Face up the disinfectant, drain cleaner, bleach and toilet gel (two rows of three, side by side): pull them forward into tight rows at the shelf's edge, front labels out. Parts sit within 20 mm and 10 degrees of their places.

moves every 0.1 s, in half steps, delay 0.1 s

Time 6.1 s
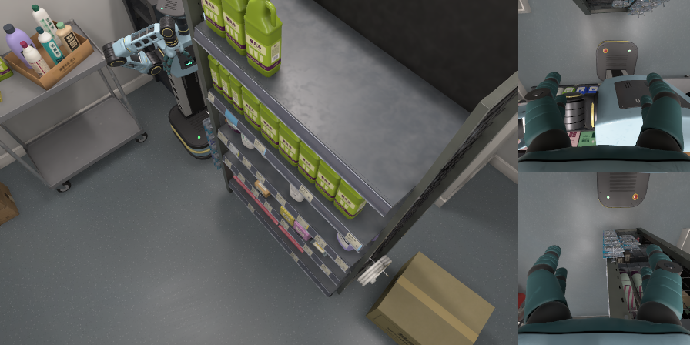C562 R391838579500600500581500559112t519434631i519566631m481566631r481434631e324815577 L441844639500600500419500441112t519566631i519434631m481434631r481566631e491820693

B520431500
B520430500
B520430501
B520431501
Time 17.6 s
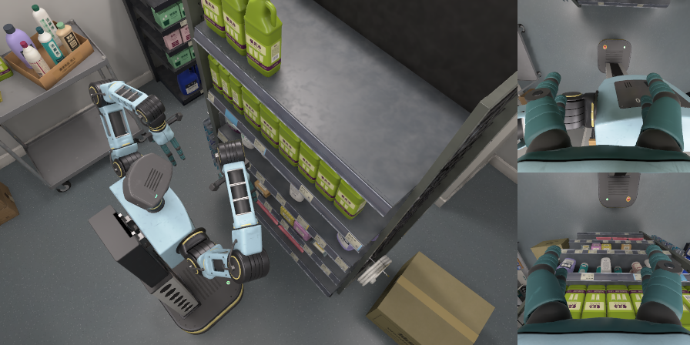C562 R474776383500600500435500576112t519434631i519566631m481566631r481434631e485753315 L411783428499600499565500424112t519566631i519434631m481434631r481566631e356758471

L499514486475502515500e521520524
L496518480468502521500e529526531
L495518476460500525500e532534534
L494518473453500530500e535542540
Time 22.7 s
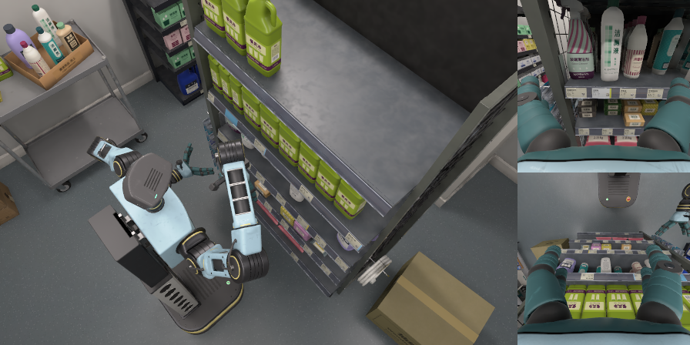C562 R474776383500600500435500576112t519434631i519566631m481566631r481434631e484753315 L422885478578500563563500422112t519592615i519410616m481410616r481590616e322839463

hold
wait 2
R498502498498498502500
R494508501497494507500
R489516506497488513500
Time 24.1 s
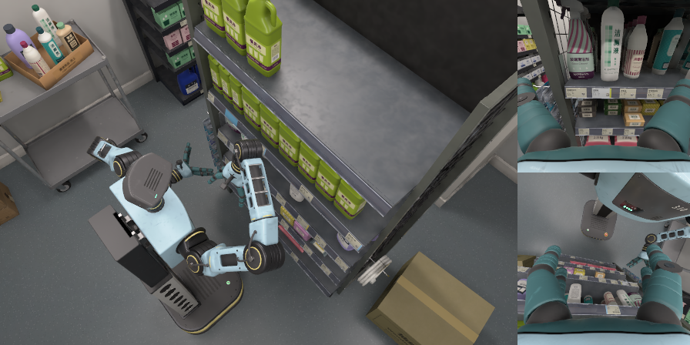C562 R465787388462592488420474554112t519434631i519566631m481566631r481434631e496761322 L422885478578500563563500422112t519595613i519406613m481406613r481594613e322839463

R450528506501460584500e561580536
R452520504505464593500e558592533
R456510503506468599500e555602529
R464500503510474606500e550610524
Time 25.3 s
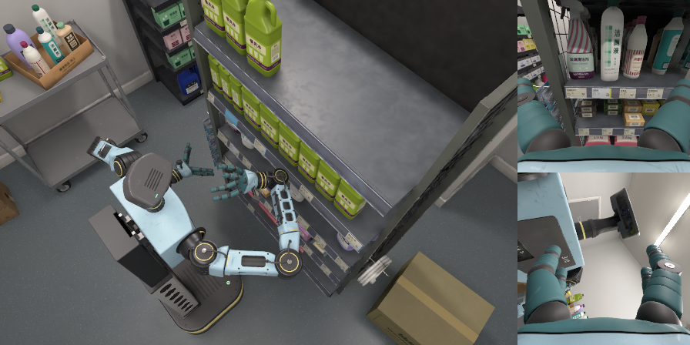C562 R460784393413456479540411520112t519434631i519566631m481566631r481434631e514812329 L422885478578500563563500422112t519595613i519406613m481406613r481594613e322839463

R612538528488556611500e458618443
R620560526481560606500e448608435
R623584524472564600500e440596429
R622606518464566593500e433582424
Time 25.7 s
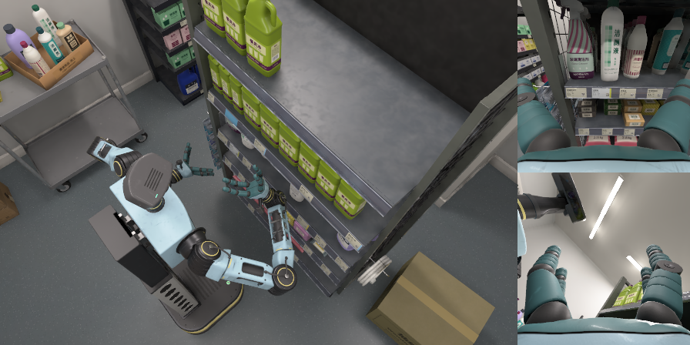C562 R478789398451413504587452505112t519434631i519566631m481566631r481434631e508831321 L422885478578500563563500422112t519595613i519406613m481406613r481594613e322839463

R616626509457566587500e430568420
R608642498451564580500e428554419
R596658488446562574500e428540419
R581668477442558567500e429526421
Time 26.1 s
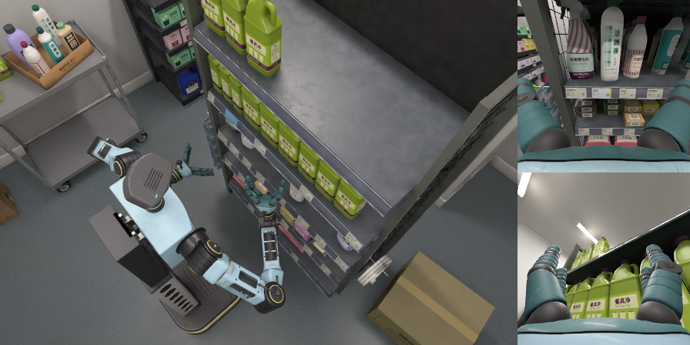C562 R498808401503406534597494477112t519434631i519566631m481566631r481434631e498843309 L422885478578500563563500422112t519595613i519406613m481406613r481594613e322839463

R565672466439552562500e431514424
R548672457438546558500e434504428
R533670450437542552500e437496433
R519662443438536547500e442488438
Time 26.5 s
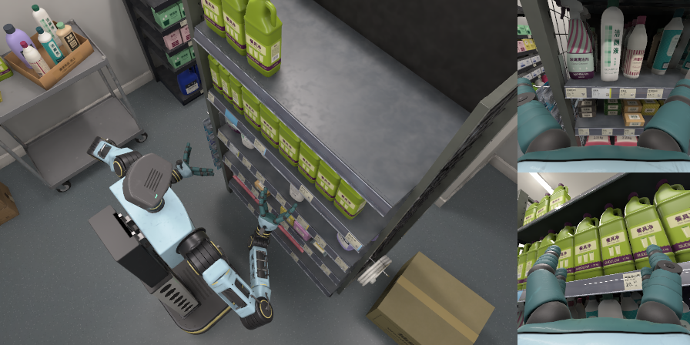C562 R510836397544429555585513449112t519434631i519566631m481566631r481434631e487846296 L422885478578500563563500422112t519595613i519406613m481406613r481594613e322839463

R508654439439532543500e449482443
R497642435445526538500e455478450
R489628437448522535500e461478457
R483614438453518530500e466476462
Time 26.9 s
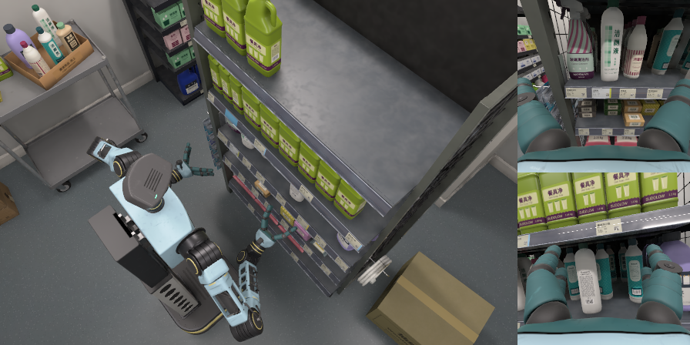C562 R512861387567462564572511431112t519434631i519566631m481566631r481434631e479844287 L422885478578500563563500422112t519595613i519406613m481406613r481594613e322839462

R480600443457514527500e473476467
R479584447462510524500e476478472
R480570455470508521500e481480477
R482554463475506515500e484484483
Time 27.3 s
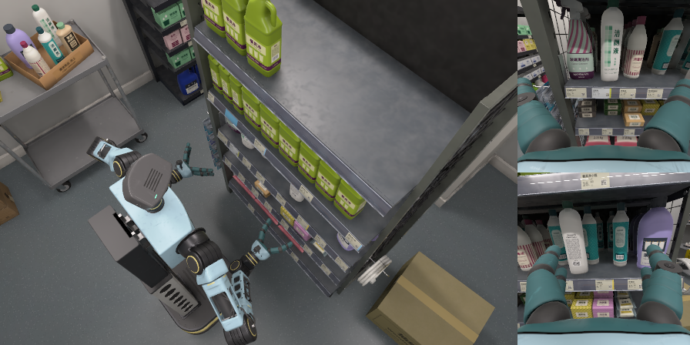C562 R510877378575488565565504424112t519434631i519566631m481566631r481434631e474840282 L422885478578500563563500422112t519595613i519406613m481406613r481594613e322839462

R484540471482504512500
R488526480488504509500
R494514489
hold
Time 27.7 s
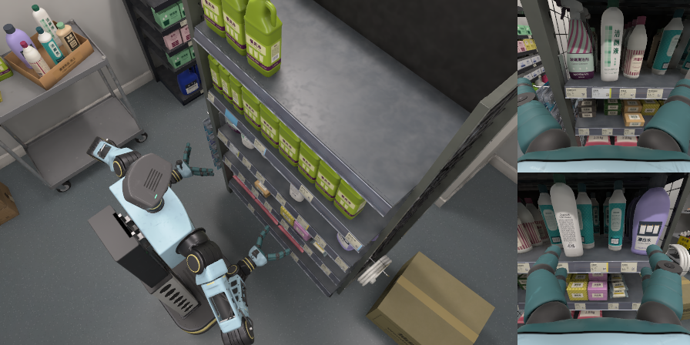C562 R507884374577499563563500423112t519434631i519566631m481566631r481434631e472838279 L422885478578500563563500422112t519595613i519406613m481406613r481594613e322839462

R500502498498500500500
hold
hold
hold
Rt500497499i500504499m500504499r500497499
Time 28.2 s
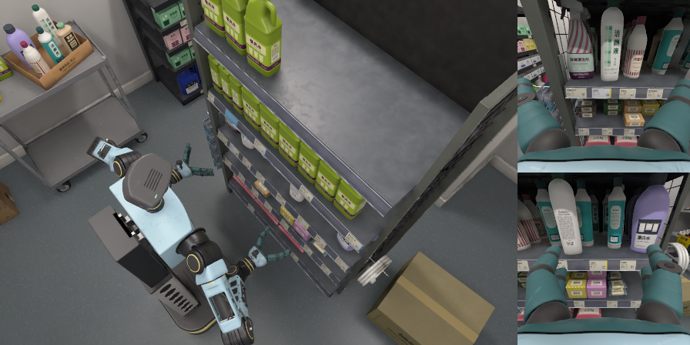C562 R507885373577500563563500423112t519434631i519566631m481566631r481434631e472837279 L422885478578500563563500422112t519595613i519406613m481406613r481594613e322839462

Rt500488494i500512494m500512494r500488494
Rt500478487i500522487m500522487r500478487
Rt500476484i500524484m500524484r500475484
Rt500483487i500519486m500519486r500481486
hold
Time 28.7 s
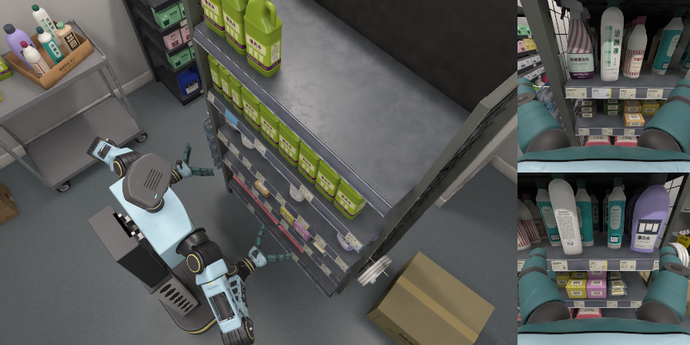C562 R507885373577500563563500423112t519414620i519584622m481584622r481416622e472837279 L422885478578500563563500422112t519595613i519406613m481406613r481594613e322839462

Rt500497497
hold
hold
B506500499
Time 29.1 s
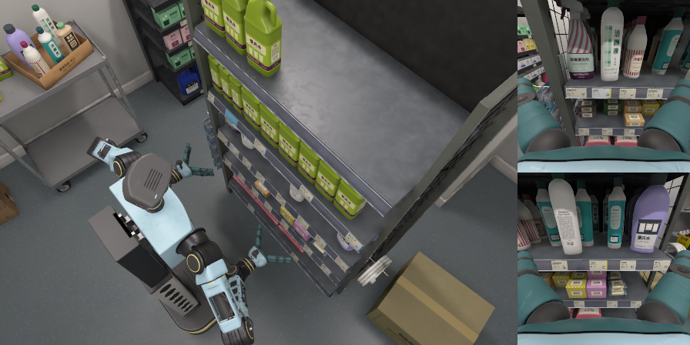C562 R507885373577500563563500423112t519406613i519594613m481594613r481406613e472837279 L422885478578500563563500422112t519595613i519406613m481406613r481594613e322839462

B519500498
B534500497
B546499496
B551499495
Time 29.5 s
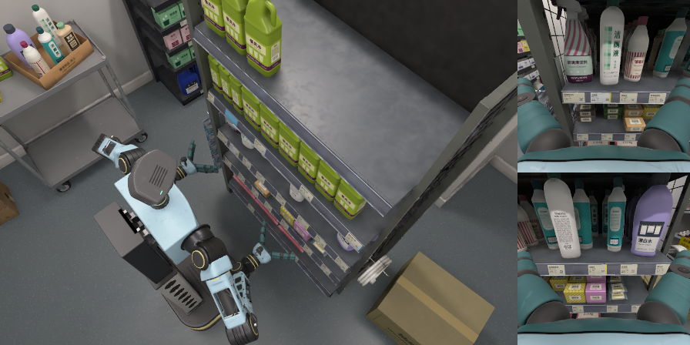C562 R514884378578500563563500422112t519406613i519595613m481595613r481406613e477838283 L430884484578499563563500422112t519595613i519406613m481406613r481594613e328839468

B550499495
B543499495
B532499497
B516500498
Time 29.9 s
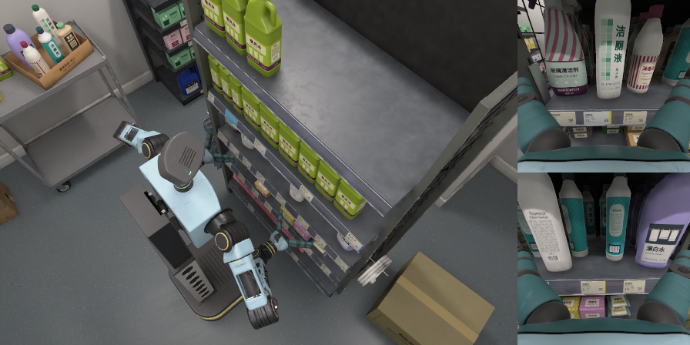C562 R531885390579500562562500421112t519406613i519595613m481595613r481406613e492837295 L448885497579500561561500421112t519595613i519406613m481406613r481594613e345839482

hold
hold
L495498497
hold
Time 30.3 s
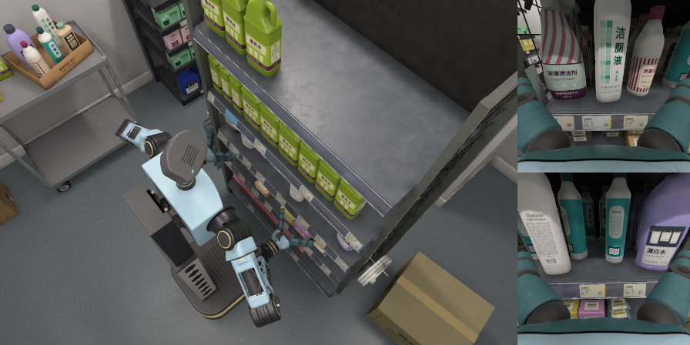C562 R532884391579500561561500421112t519406613i519595613m481595613r481406613e495837298 L449884497579500561561500421112t519595613i519406613m481406613r481594613e349838484

hold
hold
hold
hold
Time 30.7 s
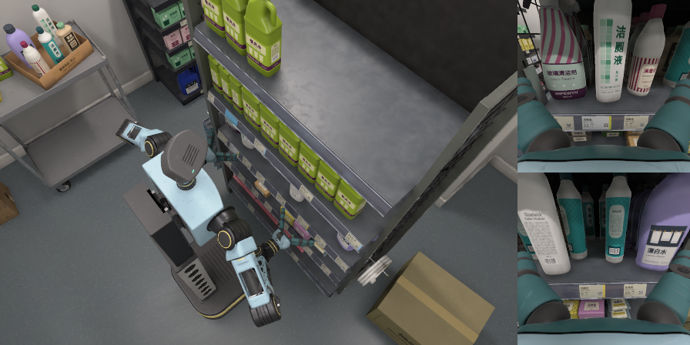C562 R532885391579500561561500421112t519406613i519595613m481595613r481406613e495837298 L450885498579500561561500421112t519595613i519406613m481406613r481594613e349839484

R504500491500494500500 L511498483
R513500483500488500500t500507505i500493505m500493505r500507505 L526500466
R523500471500478500500t500513509i500486509m500486509r500513509 L543500442
R529500463500474500500t500513509 L557500421500502500500t500494504i500505504m500505504r500495504
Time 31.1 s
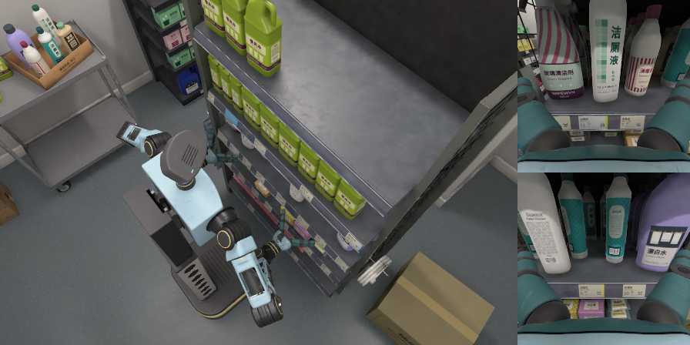C562 R533885390576500564564500424112t519410616i519592615m481592615r481409616e496835297 L452885495579500562562500421112t519595613i519406613m481406613r481594613e349841483

R531498461500472500500t500512508i500489507m500489507r500510506 L566498407
R528498466500474500500t500510506i500489507m500489507r500510506 L573498399t500489507i500511507m500511507r500489507
R523498471500478500500t500511506i500489506m500490506r500509505 L576498394t500487508i500513508m500513508r500487508
R518498478500482500500t500514506i500486508m500486508r500512507 L576498394500504500500t500487508i500512508m500512508r500488508
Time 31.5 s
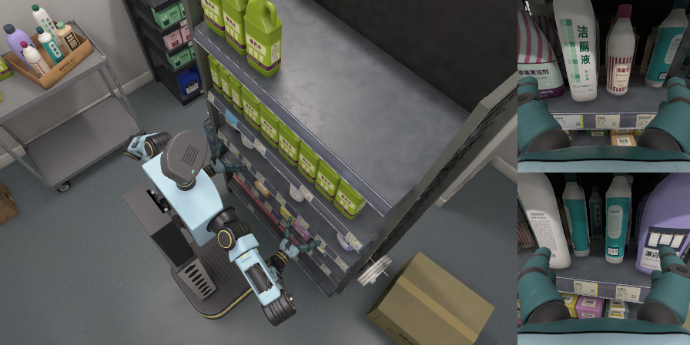C562 R538885384566500575575500434112t519425626i519577625m481577625r481422624e506824298 L462885480579500562562500421112t519585619i519413618m481413618r481587618e353853473

R511498485i500488505m500488505r500514506 L578498392t500489507i500512507m500512507r500488507e558568425
Rt500504501i500492503r500510504 L576498392t500488507i500510506m500510506r500490506e565560427
Rt500502501i500498502m500497502r500503502 L576498394t500489506i500513507m500513507r500486507
Rt500503501i500495502m500496502r500506502 L573498399500504498500t500491503i500511505m500511505r500488505
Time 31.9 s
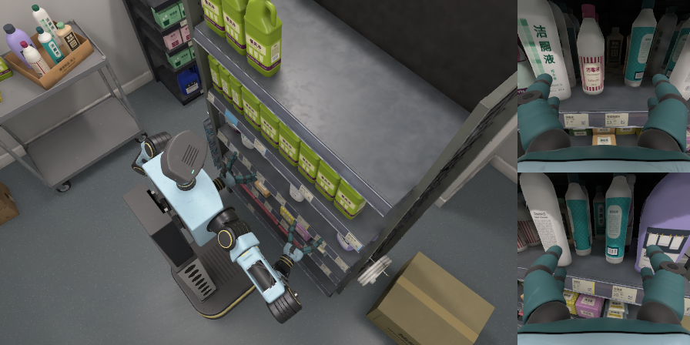C562 R540885382561500579579500439112t519436630i519565630m481565631r481434630e510819299 L475885464579500561561500421112t519570629i519426626m481426626r481574626e361864460

Rt500501501i500498501m500499501r500502501 L566498407t500497502i500509504m500509504
Rm500499500 L557498419t500498501i500502502m500502502
L546498435498504500500t500499500i500503501m500503501r500498501
Ri500501499 L535498452
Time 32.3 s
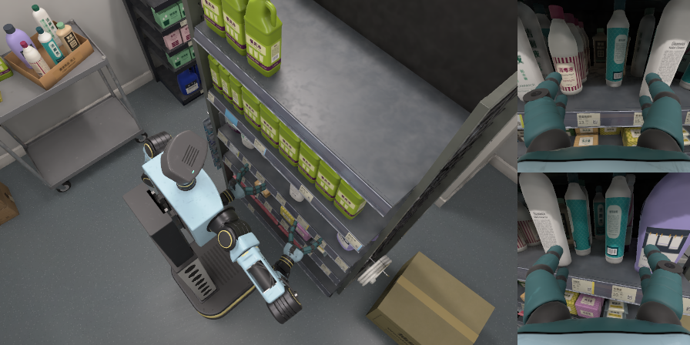C562 R540885382561500579579500439110t519437631i519563632m481563632r481437631e510819299 L485885449580499561561500420112t519564631i519435631m481435631r481564631e372871448

L520498469i500502500m500502500
hold
hold
hold
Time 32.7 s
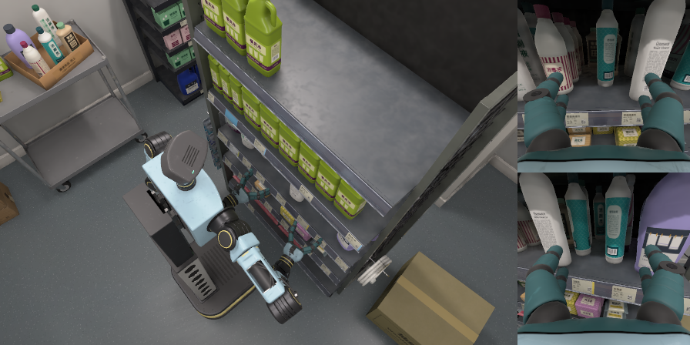C562 R540885382561500579579500439111t519437631i519563631m481563631r481437631e510819299 L489884444580500560560500420110t519563631i519437631m481437631r481563631e377872444

hold
hold
hold
L498500502
hold
L499500504
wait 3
R485498517500502498500 L485500515500502500500
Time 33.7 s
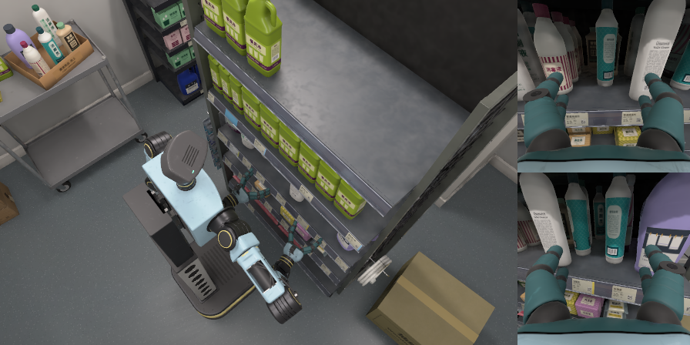C562 R540885382561500579579500439111t519437631i519563631m481563631r481437631e510819299 L489885444580500559559499420110t519563631i519437631m481437631r481563631e376872444

R470500535500504498500 L472500532500504500500
R451500557500506500500 L459500549500506500500
R436500575500508500500 L453500557500506500500
R426500587500510500500 L456500552502506500500
